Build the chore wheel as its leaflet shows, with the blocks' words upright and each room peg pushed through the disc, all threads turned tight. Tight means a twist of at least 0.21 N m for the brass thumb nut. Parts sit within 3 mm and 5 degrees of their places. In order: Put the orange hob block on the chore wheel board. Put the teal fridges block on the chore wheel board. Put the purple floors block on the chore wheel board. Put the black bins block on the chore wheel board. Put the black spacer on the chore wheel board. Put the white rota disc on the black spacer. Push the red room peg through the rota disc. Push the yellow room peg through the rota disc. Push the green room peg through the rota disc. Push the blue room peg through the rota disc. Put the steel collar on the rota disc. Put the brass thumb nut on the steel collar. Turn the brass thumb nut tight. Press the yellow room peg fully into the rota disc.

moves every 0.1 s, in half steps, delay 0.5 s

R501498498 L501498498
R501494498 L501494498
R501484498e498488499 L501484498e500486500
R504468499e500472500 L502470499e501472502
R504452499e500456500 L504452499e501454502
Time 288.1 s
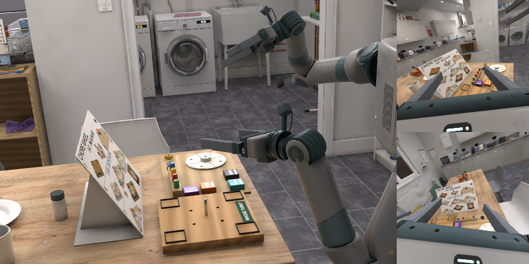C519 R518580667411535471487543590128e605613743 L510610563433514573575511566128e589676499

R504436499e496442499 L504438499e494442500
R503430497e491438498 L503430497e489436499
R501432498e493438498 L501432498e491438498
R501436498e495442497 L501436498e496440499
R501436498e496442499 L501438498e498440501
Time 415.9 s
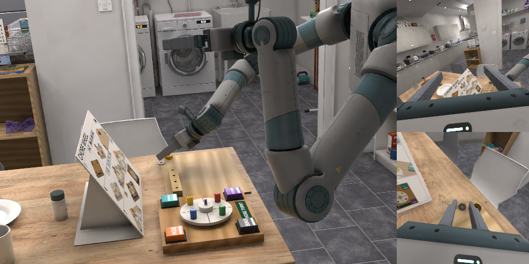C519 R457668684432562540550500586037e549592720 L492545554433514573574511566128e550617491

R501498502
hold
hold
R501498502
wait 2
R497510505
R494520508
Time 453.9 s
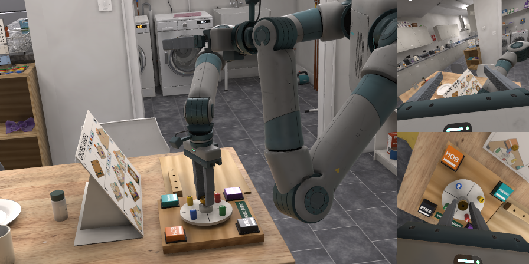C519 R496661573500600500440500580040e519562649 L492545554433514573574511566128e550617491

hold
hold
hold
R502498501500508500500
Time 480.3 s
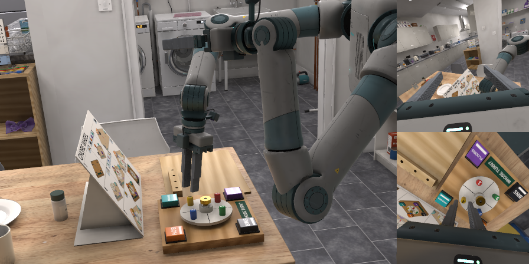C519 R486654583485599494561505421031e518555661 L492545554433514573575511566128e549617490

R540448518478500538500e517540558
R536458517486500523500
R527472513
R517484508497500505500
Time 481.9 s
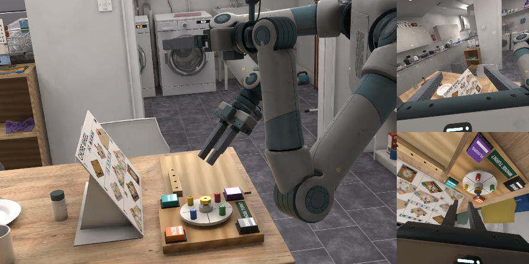C519 R498636589438571468557513419031e522558688 L492545554433514573574511566128e550617490

hold
hold
hold
hold
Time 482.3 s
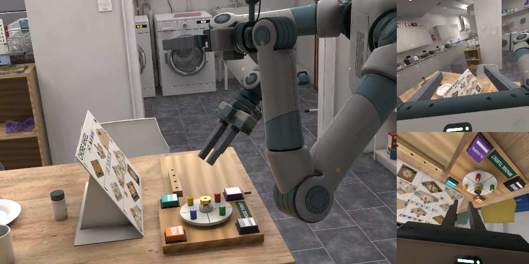C519 R498636589438571468557513419031e522558688 L492545554433514573574511566128e550617490

done
